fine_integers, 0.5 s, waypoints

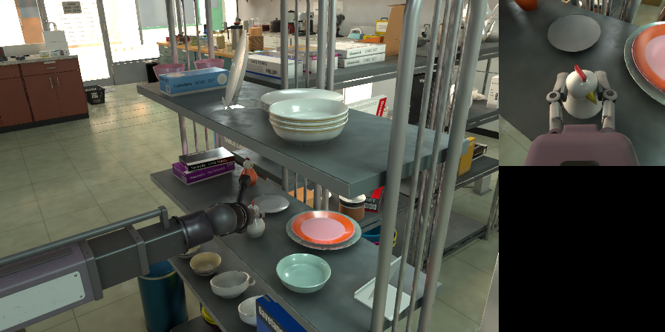R 525 616 61, 20 90 -40, 98 -22 1, 31. Camera 732 -303 599, -21 90 -39, 98 21 -4
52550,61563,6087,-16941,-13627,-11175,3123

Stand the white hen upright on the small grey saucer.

52601,61676,8588,-15893,-12775,-12069,9
